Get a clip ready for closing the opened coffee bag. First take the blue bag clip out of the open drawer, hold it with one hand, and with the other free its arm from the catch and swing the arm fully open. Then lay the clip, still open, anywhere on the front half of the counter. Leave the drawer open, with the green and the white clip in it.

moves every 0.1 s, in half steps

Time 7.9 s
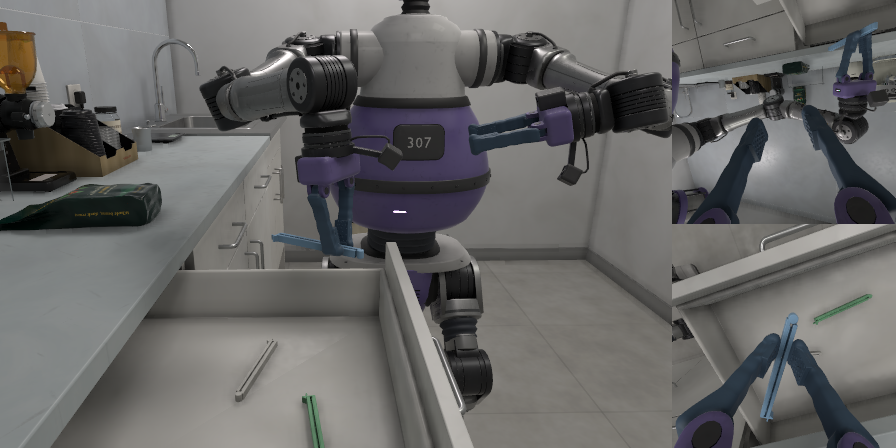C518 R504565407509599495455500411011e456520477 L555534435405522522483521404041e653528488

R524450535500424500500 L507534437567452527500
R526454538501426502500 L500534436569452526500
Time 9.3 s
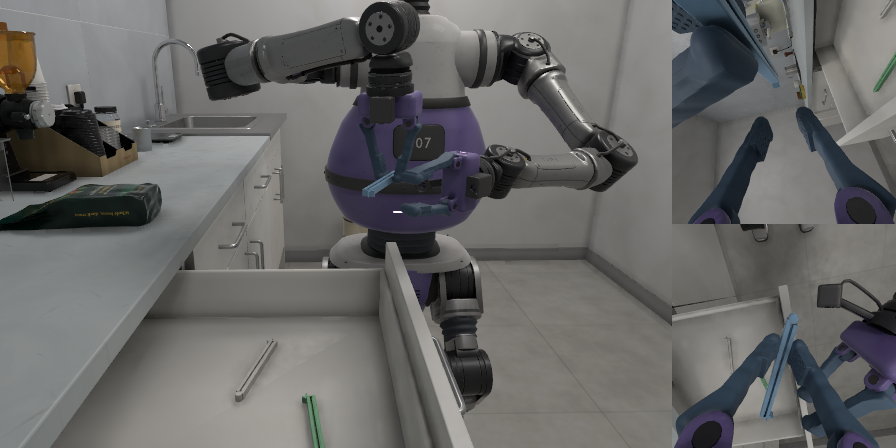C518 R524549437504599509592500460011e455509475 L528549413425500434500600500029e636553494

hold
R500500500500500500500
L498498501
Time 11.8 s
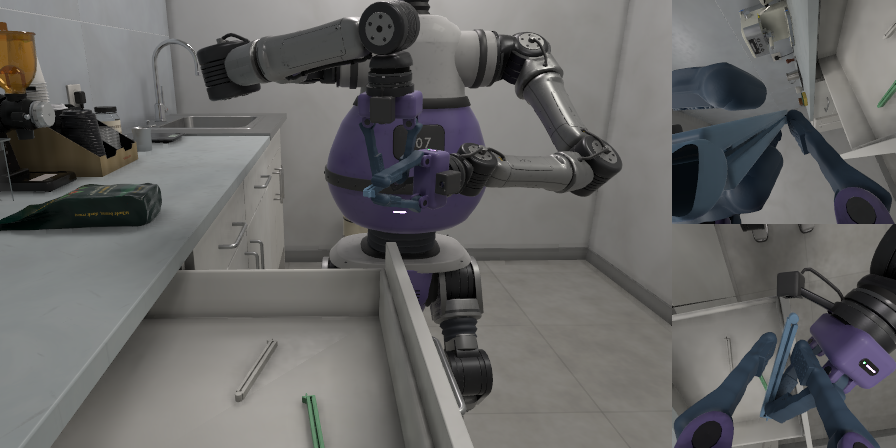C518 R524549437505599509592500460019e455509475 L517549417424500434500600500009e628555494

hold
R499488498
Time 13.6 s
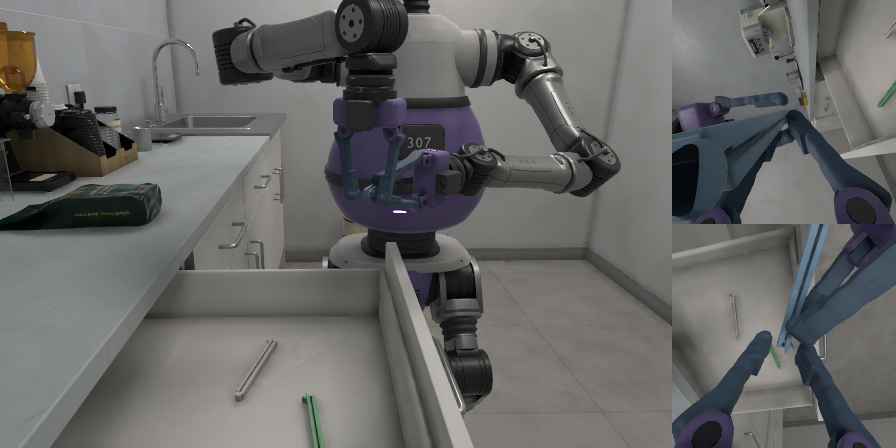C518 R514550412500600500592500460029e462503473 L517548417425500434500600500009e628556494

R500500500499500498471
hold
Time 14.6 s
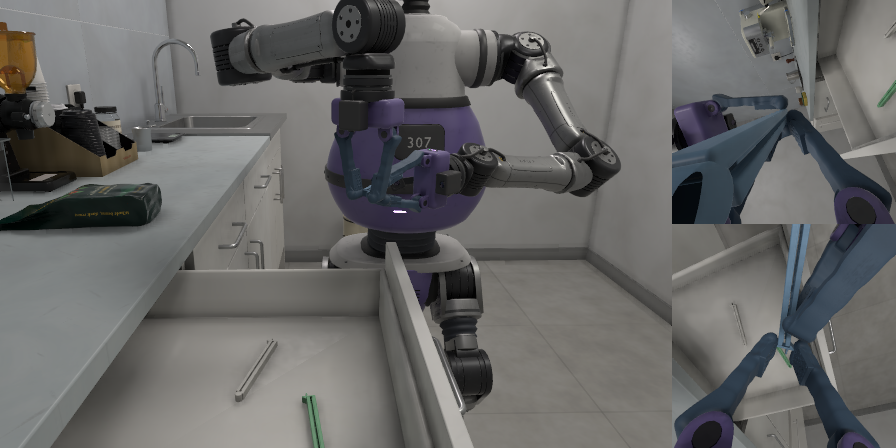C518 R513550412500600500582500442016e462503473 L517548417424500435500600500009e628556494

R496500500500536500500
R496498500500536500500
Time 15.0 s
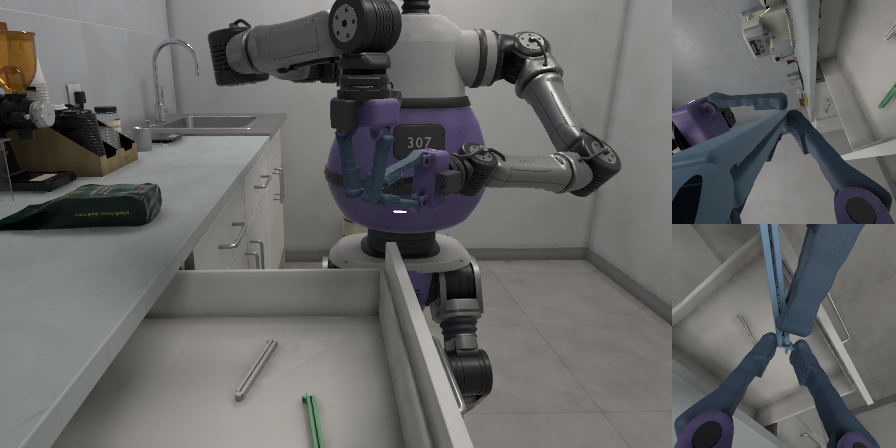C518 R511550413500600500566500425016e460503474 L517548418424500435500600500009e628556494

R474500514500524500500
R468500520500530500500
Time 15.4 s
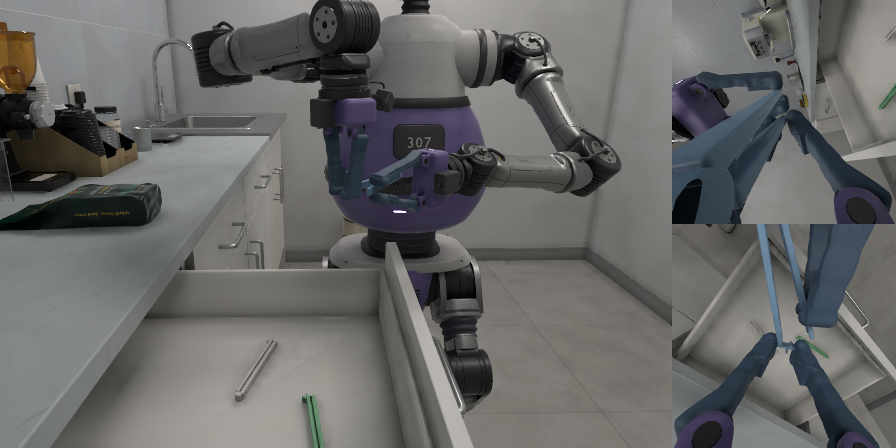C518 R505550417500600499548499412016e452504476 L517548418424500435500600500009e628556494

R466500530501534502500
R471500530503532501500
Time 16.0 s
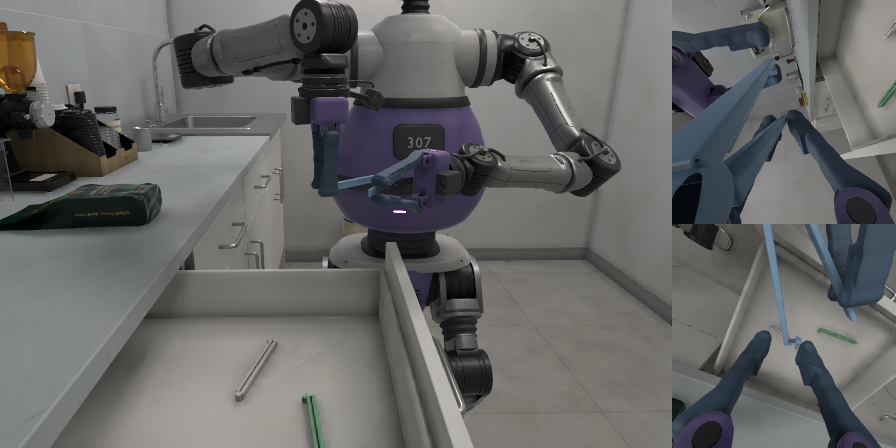C518 R499550424500600500526500403030e443505481 L517549417424500435500600500009e628556494

hold
R501500502500498500500
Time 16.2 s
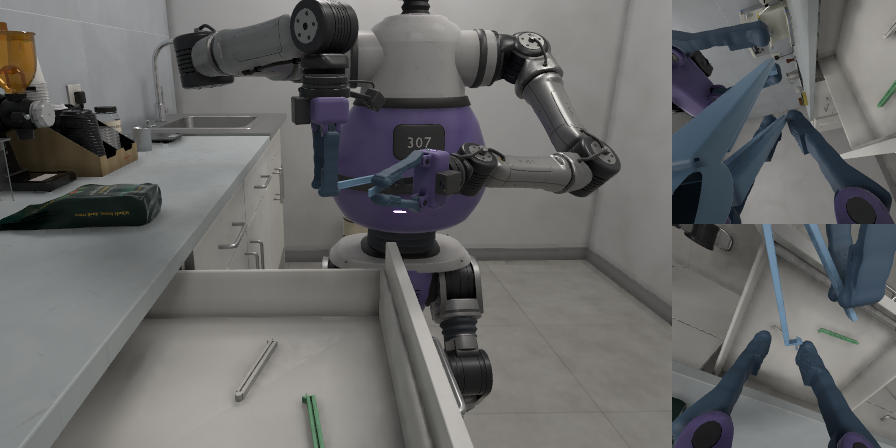C518 R499550424500600500526500403030e443505481 L517549417425500434500600500009e628556494

R506500503500490500500
R513500507500480500500
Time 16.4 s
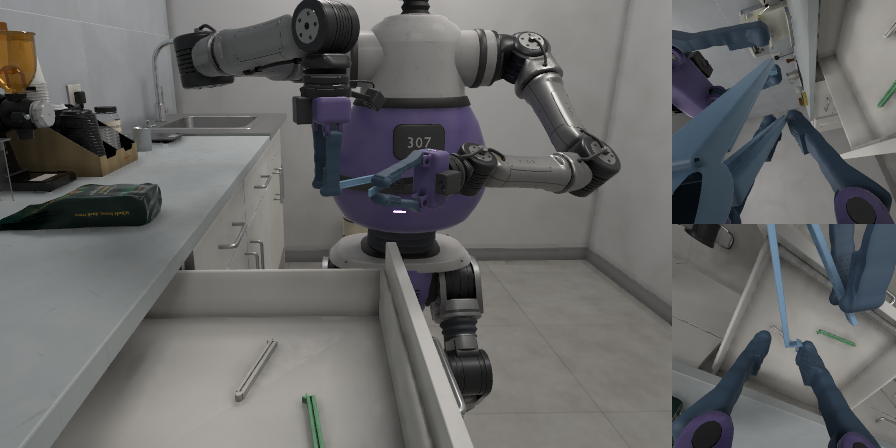C518 R499550424500600500531500405031e443505481 L517549418424500435500600500009e628556494

R519498510500470500500
R524498514500464500500
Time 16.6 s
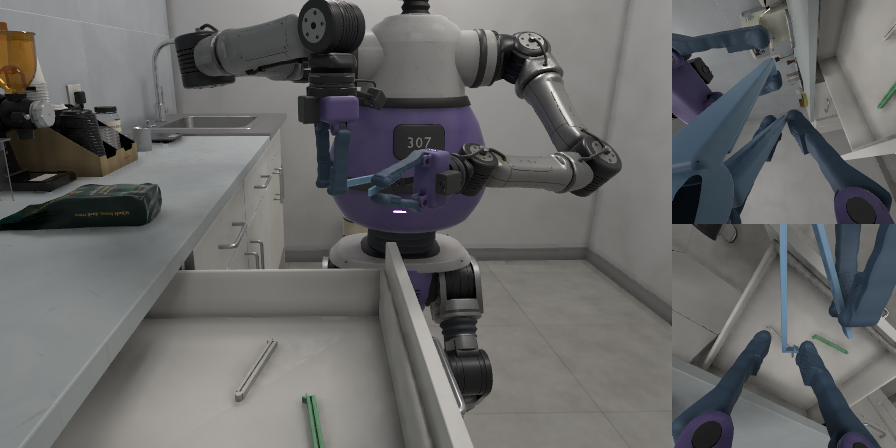C518 R502550425500600499542500409031e444505480 L517549418424500435500600500009e628556494

R525498516502462499500
R523498517502464499500
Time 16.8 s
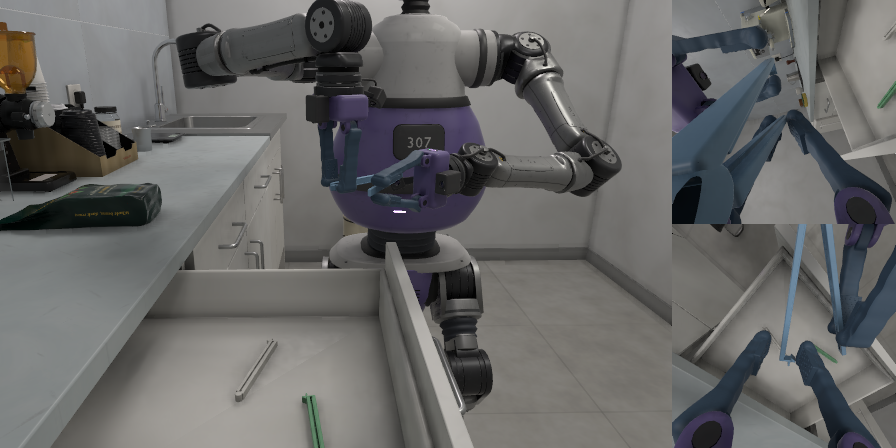C518 R504549427500600500554500416030e445505480 L517548418424500435500600500009e628556494

R518500513500474500500
R510500506500484500500
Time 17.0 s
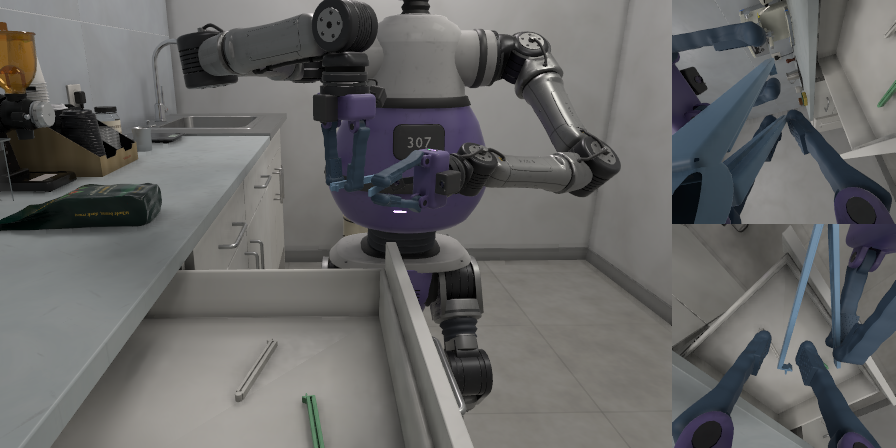C518 R506549428500600500561500421030e445505480 L517548417425500434500600500009e628556494

R504500503500492500500
hold
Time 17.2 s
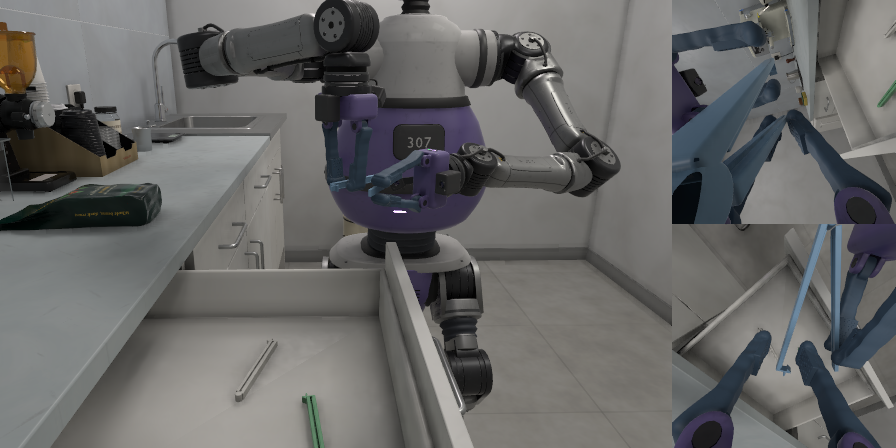C518 R506549428500600500563500423030e445505479 L517549417425500434500600500009e628556494

hold
R500500500502500499470
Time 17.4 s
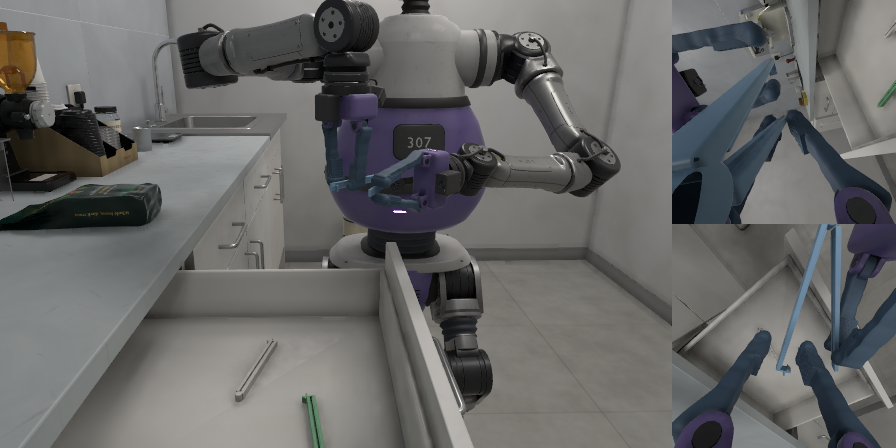C518 R506549428500600500563500423030e445505479 L517548417425500434500600500009e628556494

hold
R500500500500500500500
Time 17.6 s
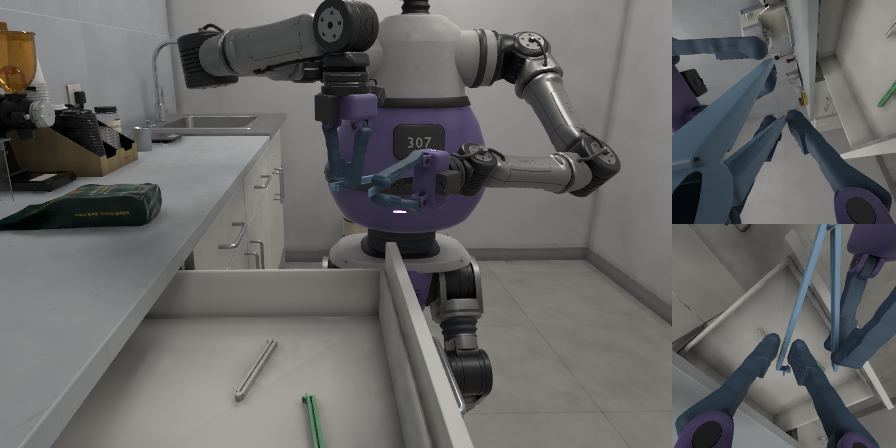C518 R506549428500600500563500423004e445505479 L517549417425500434500600500009e628556494

hold
hold
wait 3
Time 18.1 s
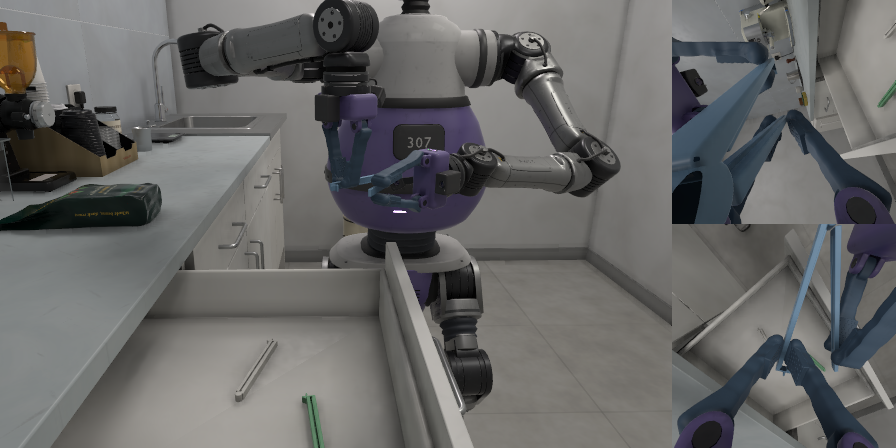C518 R506549428500600500563500423004e445505479 L517548417425500434500600500009e628556494

R494500510500510500500 L504500498500496500500
R486500521500522500500 L508500498500492500500
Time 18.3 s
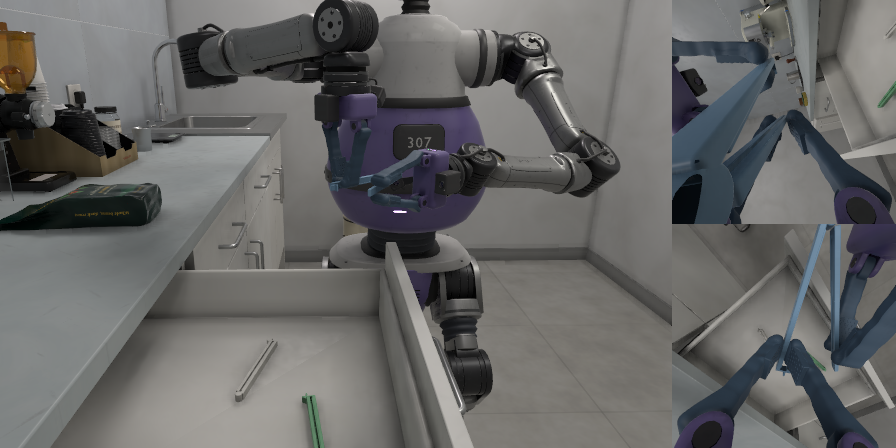C518 R506549429500600500561500421004e445505480 L517548418425500434500600500009e628556494

R480500534500534500500 L512500493500486500500
R477500542500542500500 L516500491500484500500
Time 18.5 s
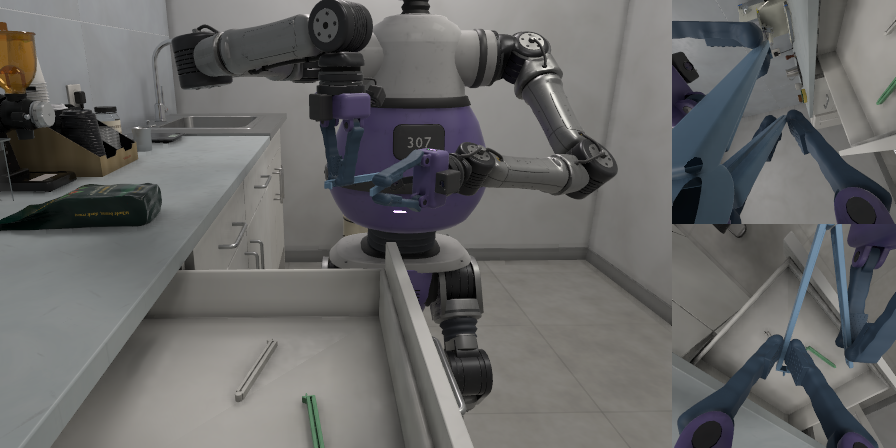C518 R504549432500600499551499414004e441505482 L518548418427500432500600500009e627558496

R482500546502546499500 L520500491500482500500
R486500546503546501500 L522500490500480500500
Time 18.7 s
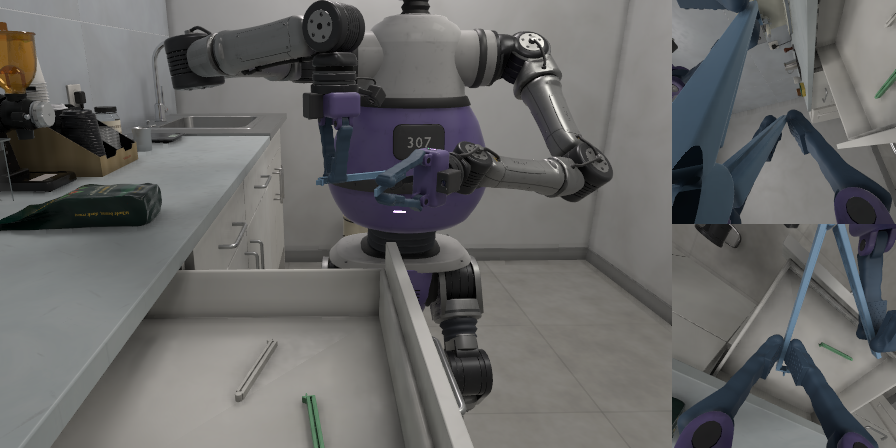C518 R502549437501600499536499407004e437506484 L519548417431500428500600500009e626560497

R492500548503546501500 L521502489500480500500
R495500549503546501500 L519500489500480500500
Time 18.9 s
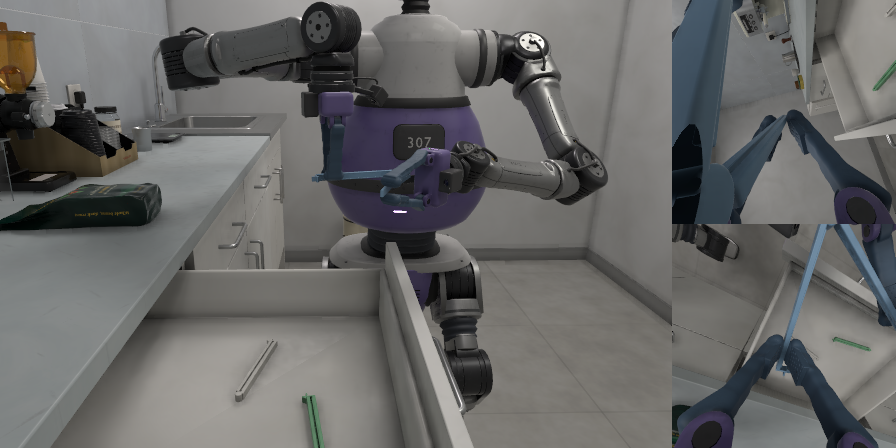C518 R501549441500600499519499402004e435506486 L521549417435500424500600500009e625562499

R499500548502546499500 L520500491500480500500
R502500549502546499500 L520500491500480500500
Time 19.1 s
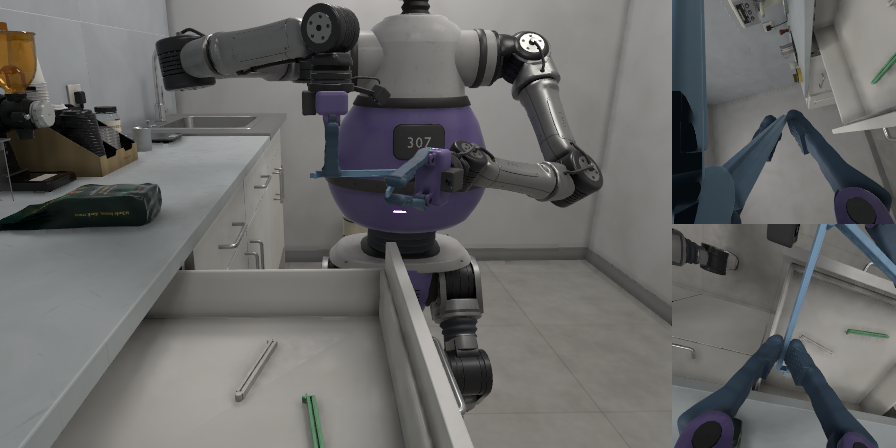C518 R501549446500600499501499400004e433506488 L523549417440500420500600500009e624564501

R508500548502546499500 L520500491500480500500
R511500546503546501500 L520500491500480500500
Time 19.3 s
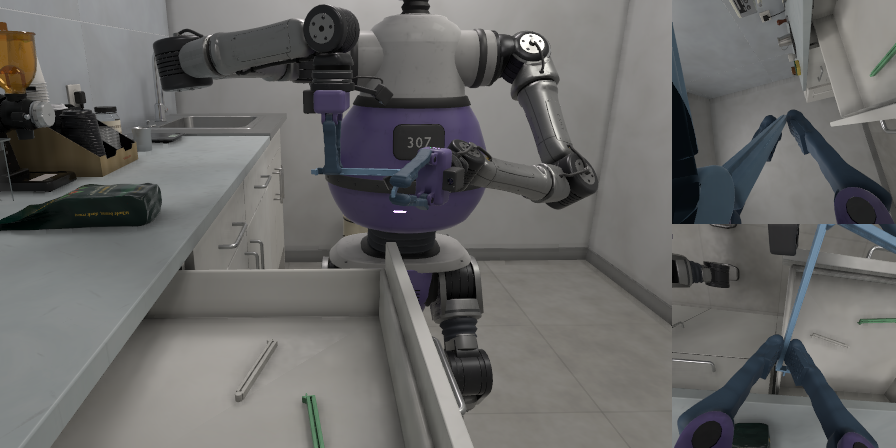C518 R501549451500600499484499401004e431506489 L525548416444500417500600500009e623566503

R516500546503546501500 L520500491500478500500
R518500545502546499500 L521500493500478500500
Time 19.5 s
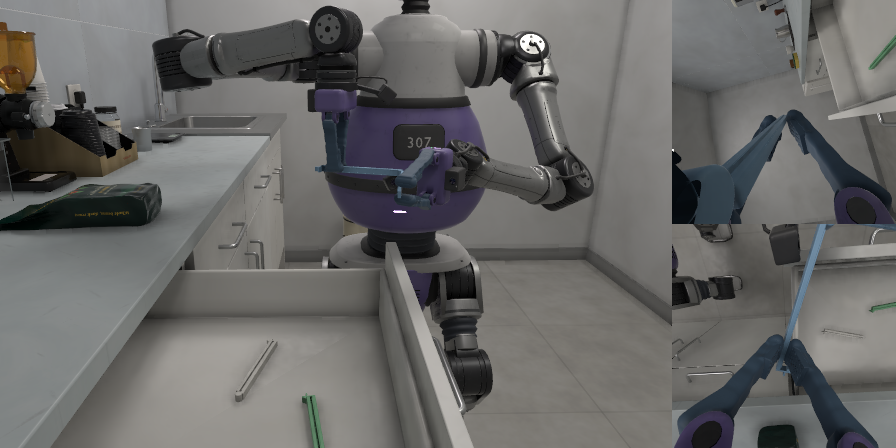C518 R503549456499600499466499406004e431506489 L527549416449500414500600500009e621567504

R518502538502540499500 L518500495500480500500
R516502530502532499500 L515500494500482500500
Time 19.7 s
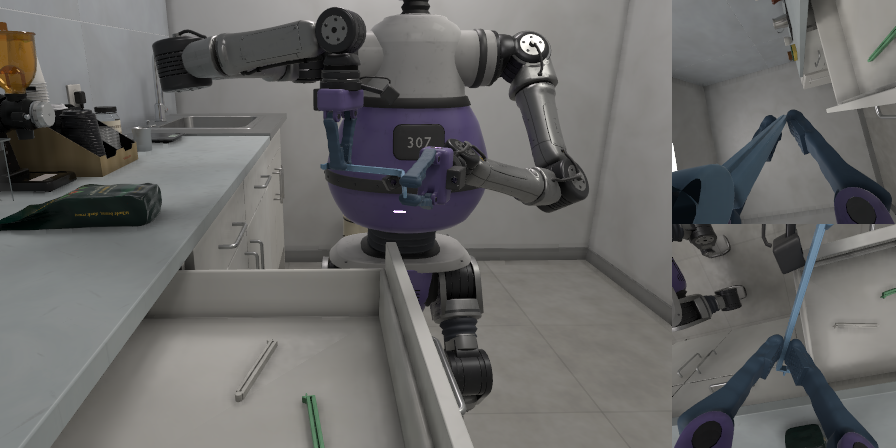C518 R505549460500600499452499412004e431507489 L528549416453500412500600500009e620569506

R514500522502522499500 L510500492500486500500
R510500515502514499500 L508500493500488500500
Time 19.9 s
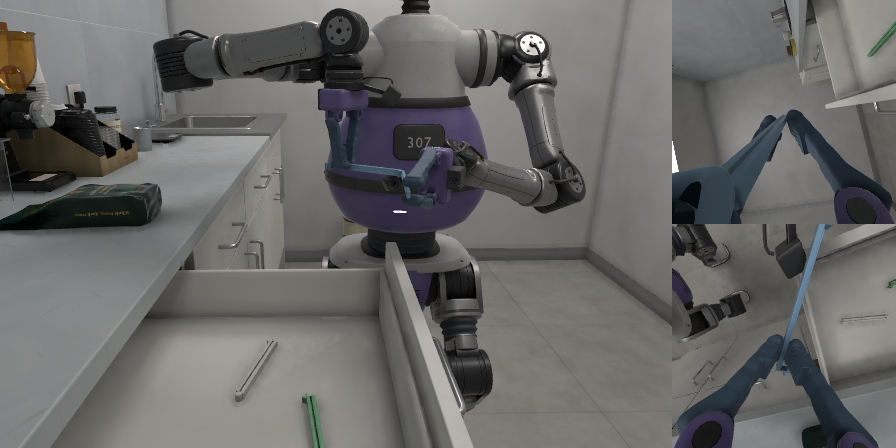C518 R506549462500600499445499417004e432507488 L529549416456500410500600500009e619570507

hold
hold
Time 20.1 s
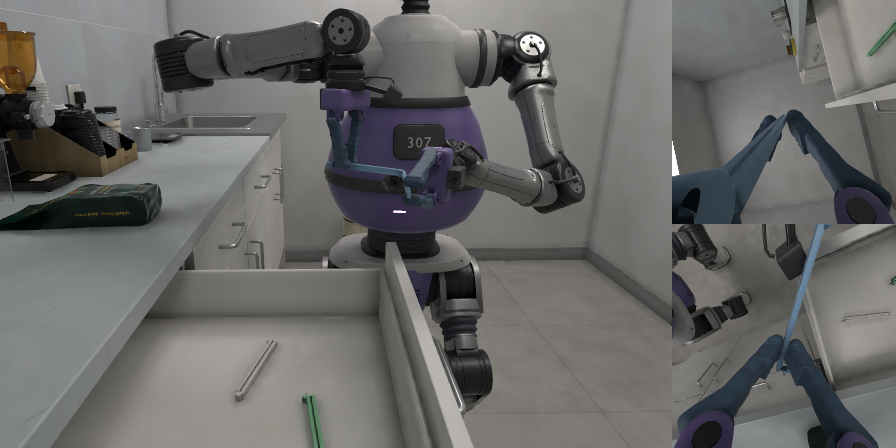C518 R507549462500600499443499418004e432507488 L529549416456500410500600500009e619570507

hold
R494500494502494499500
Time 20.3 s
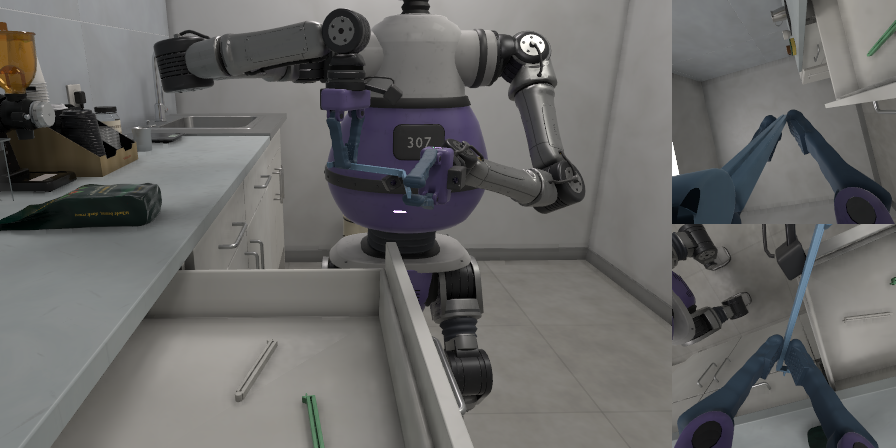C518 R507549462500600499443499418004e432507488 L529549416456500410500600500009e619570507

R487500484502486499500e496496505 L504500491500490500531
R489500488500488500500e494492506 L502500495e490500499
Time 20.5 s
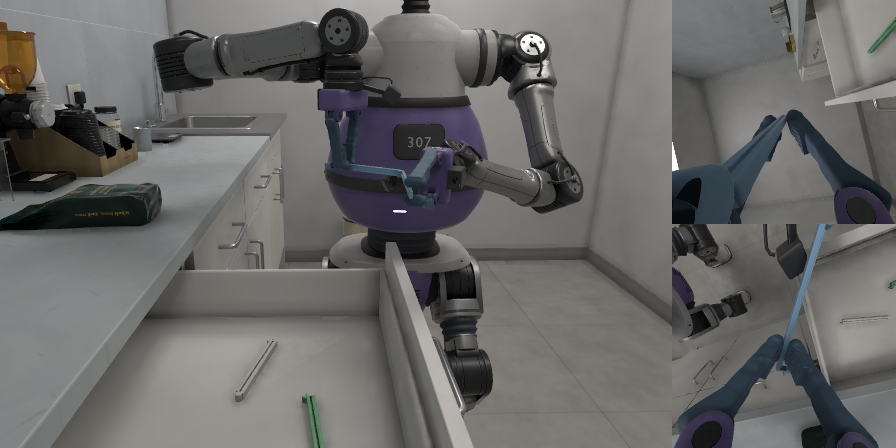C518 R505549460500600500447500415004e431506489 L530549416458500409500600500009e618569508

hold
hold
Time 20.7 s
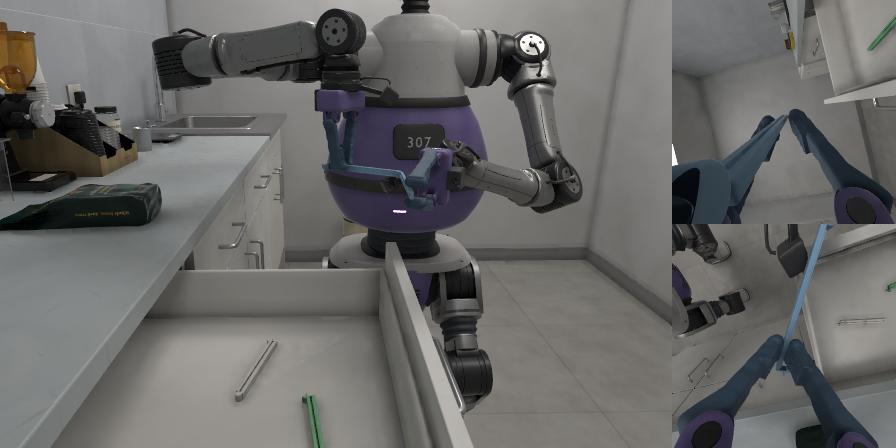C518 R505549460500600500449500414004e431506489 L530549415459500409500600500023e618570507

hold
hold
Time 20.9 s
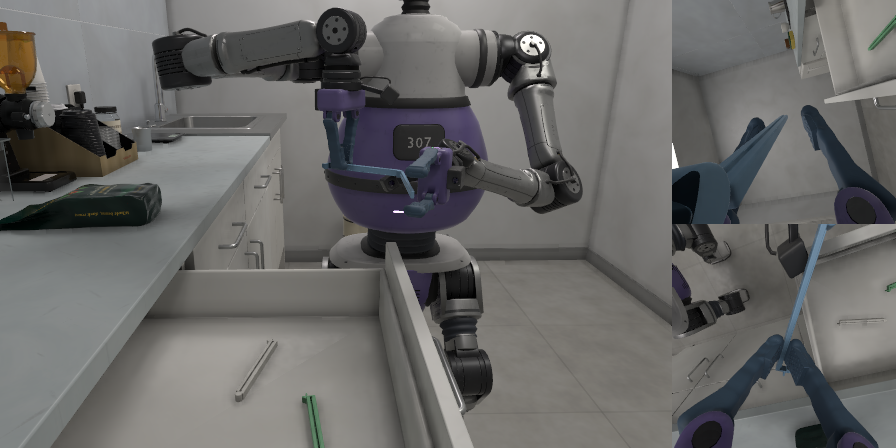C518 R505549460500600500449500414004e431506489 L530548415460500409500600500040e618570507

R497500499 L501500502
R479500500 L513500507
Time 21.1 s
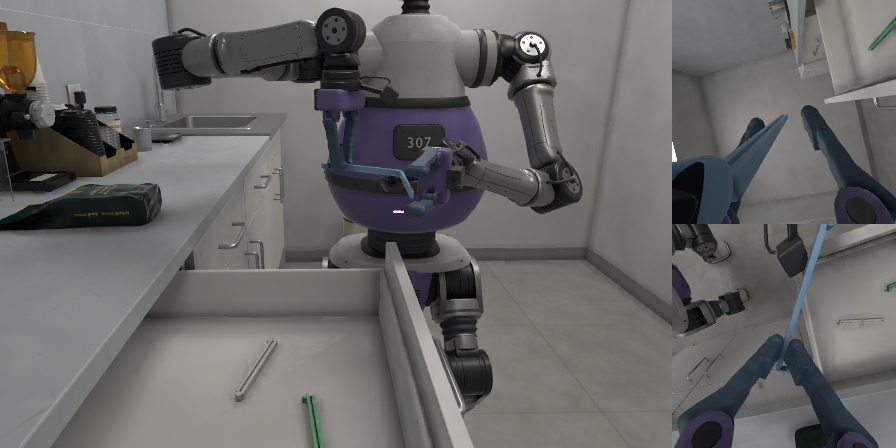C518 R504549460500600500449500414004e431506489 L530548416459500409500600500040e618570507

R455500497 L527500512
R425500488500504500500 L548500522
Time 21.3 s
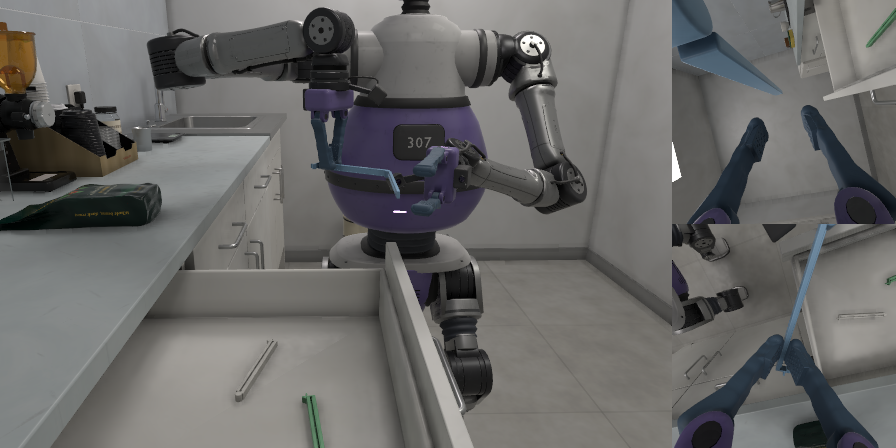C518 R498549459500600500449500414004e427506492 L534548418460500409500600500040e621570508

R403500480500510500500 L564500529
R394500469500522500500 L572500531
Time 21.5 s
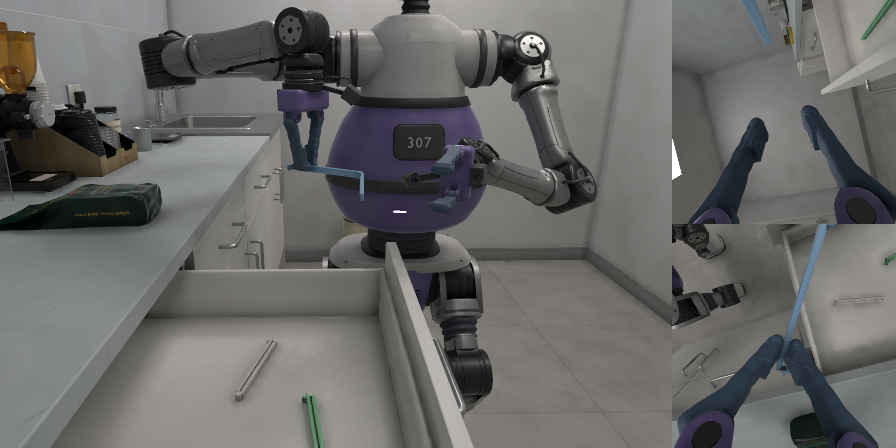C518 R486549457501600500444500417004e421506498 L542549421460500409500600500040e628571511

R396500459501534502500 L572500531
R399500453501540502500 L571500530
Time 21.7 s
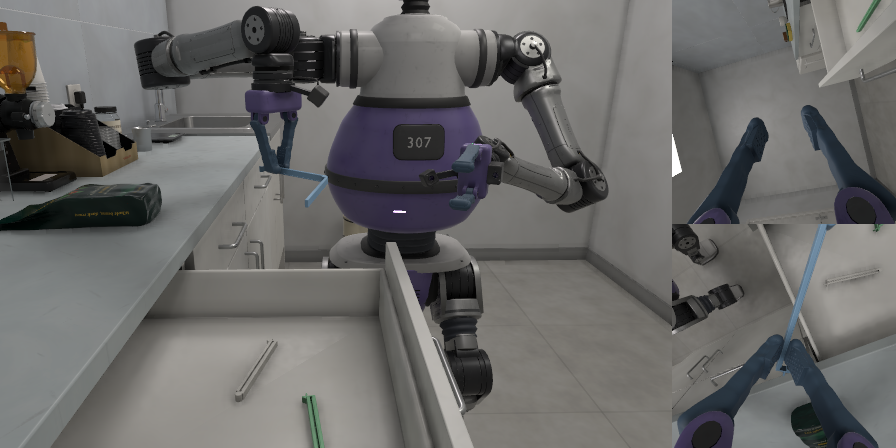C518 R475549452500600501433501426004e417506504 L550549425460500409500600500040e636571515

R403500448498540501500 L568500529
R403500443498540501500 L561500528
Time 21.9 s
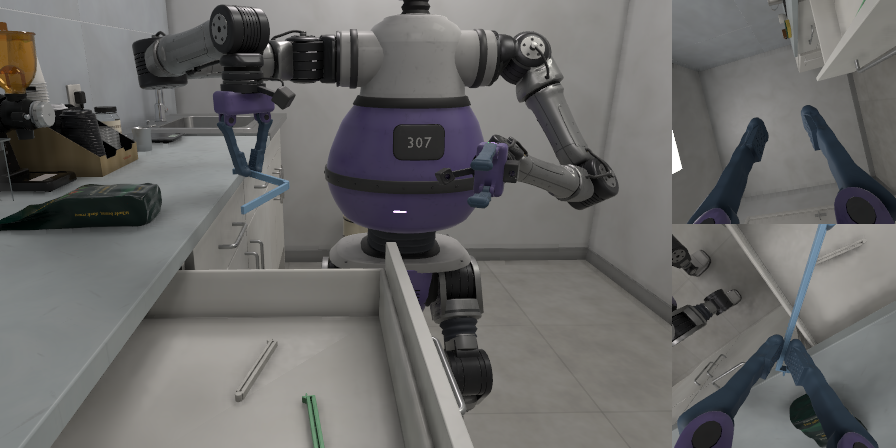C518 R464549446501600500422501437004e414506507 L557549428460500409500600500040e643571519

R405500443498540501500 L551500522
R407502442499540503500 L535500515
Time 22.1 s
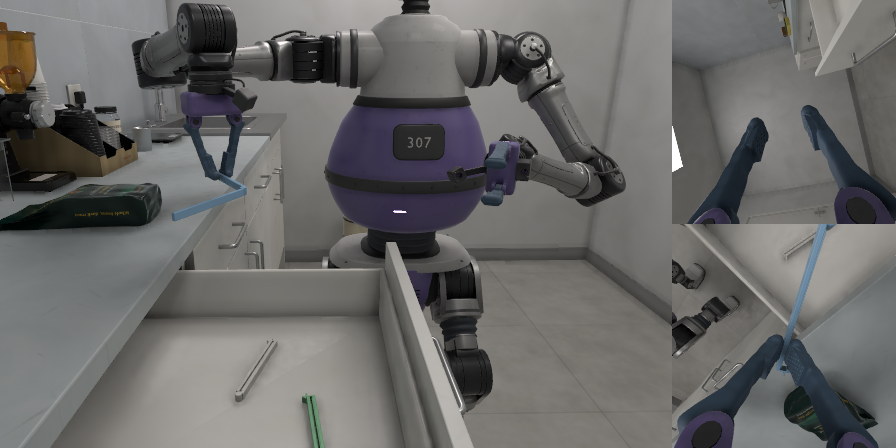C518 R453549439501600500413501450004e414506508 L563549430459500409500600500040e649570522

R406506440499540503500e503490494 L521500509
R409518442498540501500e508498489 L509500504
